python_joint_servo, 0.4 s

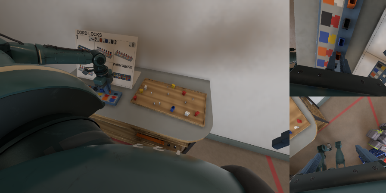R joints 98 50 -76 125 -74 103 -103, 343 -177 1032, 0 0 -100, 0 -100 0, 110. L joints 55 95 -79 102 88 -66 -59, 319 518 805, 0 -1 -100, 92 40 0, 14. Torso joints 354. Base. Head 40 48. Camera 90 50 1280, 52 43 -74, 64 -77 0
right.servo_j([1.718, 0.879, -1.329, 2.180, -1.285, 1.803, -1.796])
right.gripper.move(0.110)
left.servo_j([0.960, 1.660, -1.385, 1.789, 1.542, -1.145, -1.023])
left.gripper.move(0.014)
torso.move(0.354)
base.move(0.000, 0.000, 0.000)
head.move(0.690, 0.837)

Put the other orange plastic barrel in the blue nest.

left.servo_j([0.961, 1.661, -1.385, 1.790, 1.541, -1.145, -1.022])
left.gripper.move(0.027)
